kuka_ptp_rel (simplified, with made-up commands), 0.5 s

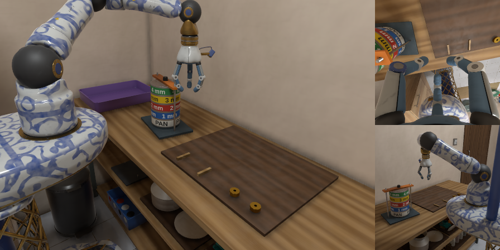R joints -39 59 -83 99 59 79 85, 516 -101 266, -1 -3 -100, -77 -63 2, 43, tips 0 -30 147, 26 15 146, -25 15 146. Torso joints 576. Base. Camera -156 -725 553, 66 61 -43, 69 -72 3

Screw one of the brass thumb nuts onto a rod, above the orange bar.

PTP_REL {A1 18.75, A2 -1.36, A3 11.22, A4 2.46, A5 -0.05, A6 -11.18, A7 -46.73}
GRIP(44.2)
